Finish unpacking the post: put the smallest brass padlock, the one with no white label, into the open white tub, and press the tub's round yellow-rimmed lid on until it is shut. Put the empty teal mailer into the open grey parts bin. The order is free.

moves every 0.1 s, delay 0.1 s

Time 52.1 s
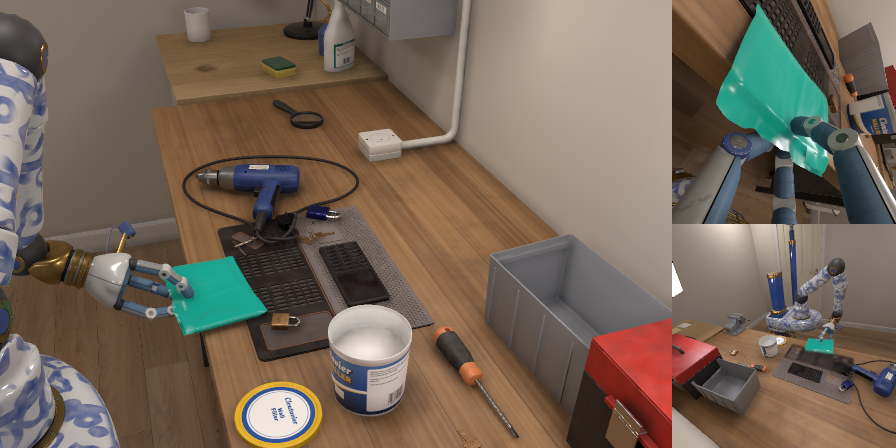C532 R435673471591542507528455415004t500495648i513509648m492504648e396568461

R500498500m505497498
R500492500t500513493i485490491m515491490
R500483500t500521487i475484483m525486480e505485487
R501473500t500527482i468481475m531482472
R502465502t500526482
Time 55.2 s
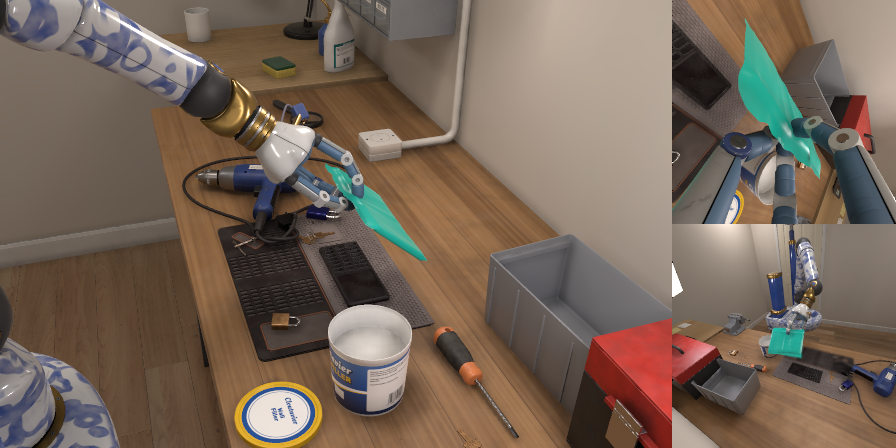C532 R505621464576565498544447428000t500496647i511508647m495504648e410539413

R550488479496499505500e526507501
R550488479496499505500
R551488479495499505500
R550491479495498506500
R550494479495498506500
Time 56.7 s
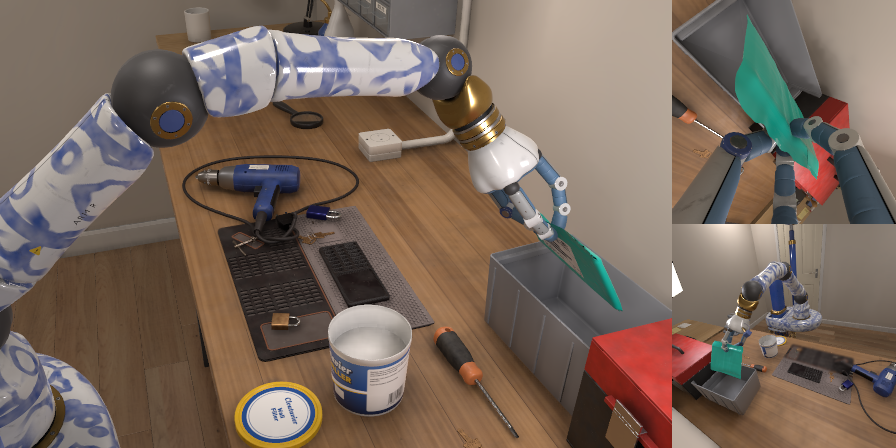C532 R566617438559580486559446440000t500496647i511508647m495504648e455564413

R502507502499500501500
R505516503499500503500
R511526505
R516533506e520526503
R518538507
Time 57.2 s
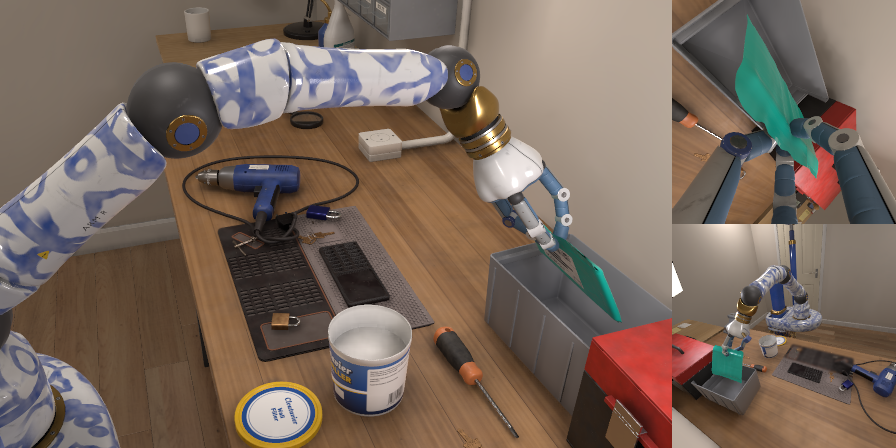C532 R569624439556581485561447441000t500496647i511508647m495504648e459569415

R520540507500500500500
R519537509
R517534508
R513528506
R510522504
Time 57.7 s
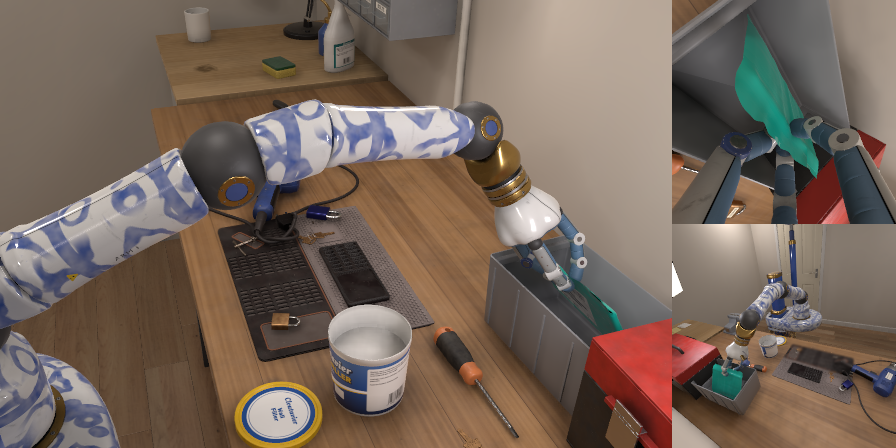C532 R578643443556582485561447441000t500496647i511508647m495504648e469587419

R508517504
R507513503
R504507502
hold
hold
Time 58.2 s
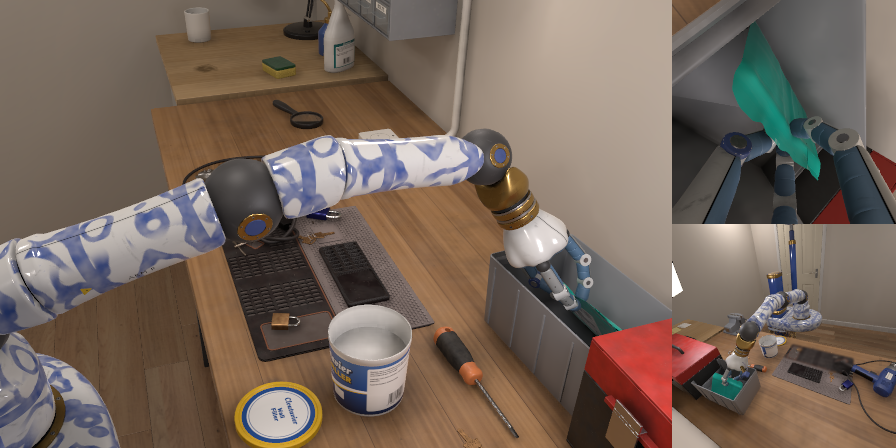C532 R582652445556581485561447441000t500496647i511508647m495504648e472599422

hold
R500499500t500525483i471481477m529482474
R499498500t500514489i479486485m520488483
R498497500t500493497i497497495m499499494
R498497500t500482499i511505499m484508498
R498497500t500479500i513507501m481511500
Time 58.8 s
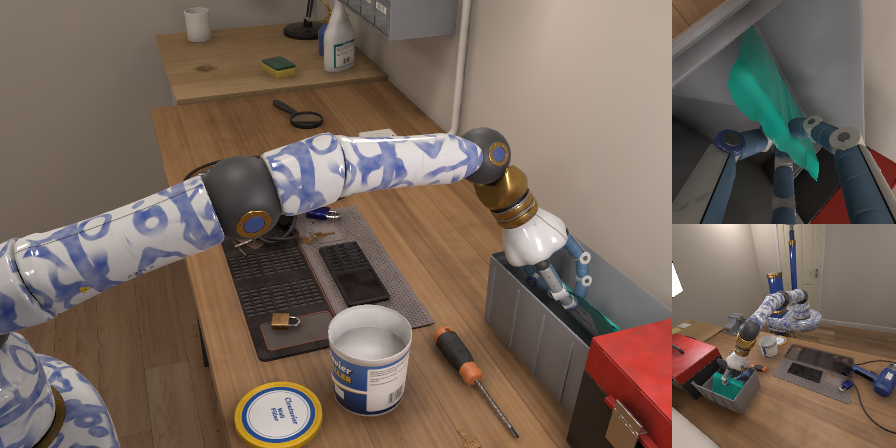C532 R582651445556581485561447441004t500492645i511507645m493503645e472597421

R499498501t500481501i514508502m482512502
R498497501t500492500i506503501m492505501
R497497501m498501500
R494491501t500501500m501499500
R490484502
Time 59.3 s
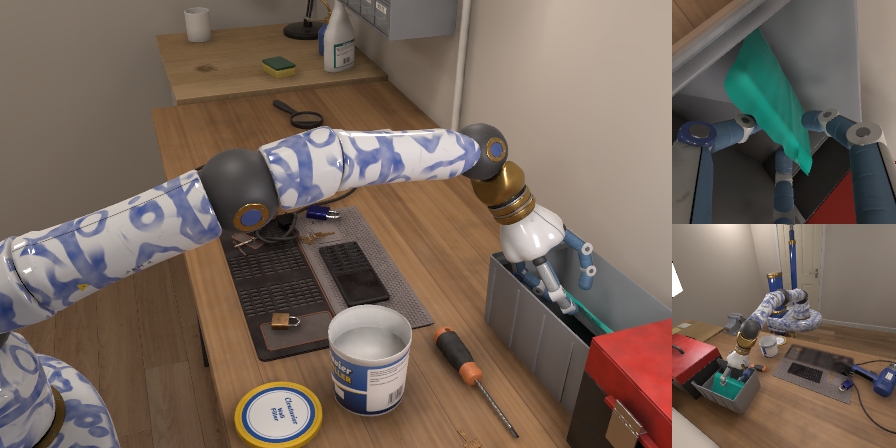C532 R581649445556581485561447441040t500472646i524514647m475514646e471595421

R485477504
R481471505
R477466505502502499500
R472465505503504498500t500496500i503502500m497502500
R462477505504505497500t500491500i508504500m492505500e466452497
